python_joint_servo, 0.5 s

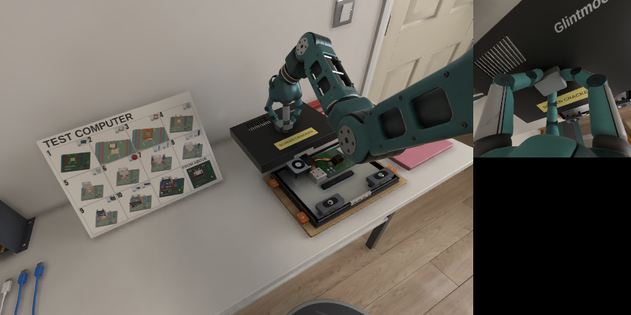R joints -32 33 80 27 -83 139, 494 322 131, 1 0 -100, -21 -98 0, 35, tips 0 -26 151, 22 12 151, -23 13 152. Torso joints 721. Base. Camera -113 183 559, 65 36 -67, 37 -92 -13
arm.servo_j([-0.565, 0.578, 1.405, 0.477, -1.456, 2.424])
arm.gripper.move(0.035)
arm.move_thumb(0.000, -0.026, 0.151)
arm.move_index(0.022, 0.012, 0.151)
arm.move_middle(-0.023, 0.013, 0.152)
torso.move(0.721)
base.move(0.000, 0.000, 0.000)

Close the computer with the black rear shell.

arm.servo_j([-0.397, 0.305, 1.866, 0.562, -1.698, 2.395])
arm.gripper.move(0.020)
arm.move_thumb(0.000, 0.002, 0.136)
arm.move_index(-0.012, -0.007, 0.127)
arm.move_middle(0.013, -0.008, 0.126)
